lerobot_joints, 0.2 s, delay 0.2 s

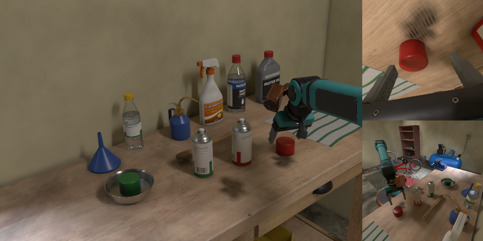R joints 24 -4 107 1 50 -1, 657 -262 83, 43 -18 -89, 40 92 1, 88. Camera -91 660 707, 75 -51 -43, -59 -81 -6
{"j1.pos": 24.0, "j2.pos": -4.3, "j3.pos": 106.7, "j4.pos": 1.0, "j5.pos": 49.9, "j6.pos": -1.1, "grip.pos": 80}

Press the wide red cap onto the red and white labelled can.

{"j1.pos": 25.5, "j2.pos": -2.4, "j3.pos": 104.8, "j4.pos": 0.0, "j5.pos": 49.6, "j6.pos": -0.2, "grip.pos": 80}
